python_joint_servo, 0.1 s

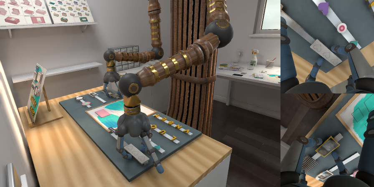R joints 33 -9 -28 108 -4 -100 -6, 479 -242 34, 0 0 -100, 100 0 0, 53, tips 0 -37 179, 146 0 158, 0 36 179, -146 0 157. L joints 47 51 -87 60 54 -74 17, 735 390 34, 0 0 -100, -100 0 0, 45, tips 0 32 179, 146 0 158, 0 -32 179, -143 0 160. Torso joints 615. Base. Camera 1046 874 505, -55 -75 -36, -79 60 -6
right.servo_j([0.575, -0.154, -0.495, 1.887, -0.072, -1.749, -0.098])
right.gripper.move(0.053)
right.move_thumb(0.000, -0.037, 0.179)
right.move_index(0.146, 0.000, 0.158)
right.move_middle(0.000, 0.036, 0.179)
right.move_ring(-0.146, 0.000, 0.157)
left.servo_j([0.827, 0.895, -1.513, 1.052, 0.944, -1.294, 0.293])
left.gripper.move(0.045)
left.move_thumb(0.000, 0.032, 0.179)
left.move_index(0.146, 0.000, 0.158)
left.move_middle(0.000, -0.032, 0.179)
left.move_ring(-0.143, 0.000, 0.160)
torso.move(0.615)
base.move(0.000, 0.000, 0.000)

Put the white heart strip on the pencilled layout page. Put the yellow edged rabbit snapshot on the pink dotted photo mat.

right.servo_j([0.575, -0.155, -0.495, 1.888, -0.072, -1.749, -0.098])
right.gripper.move(0.045)
right.move_thumb(0.000, -0.032, 0.179)
right.move_middle(0.000, 0.030, 0.179)
left.gripper.move(0.036)
left.move_thumb(0.000, 0.026, 0.179)
left.move_index(0.146, 0.000, 0.157)
left.move_middle(0.000, -0.027, 0.179)
left.move_ring(-0.147, 0.000, 0.157)
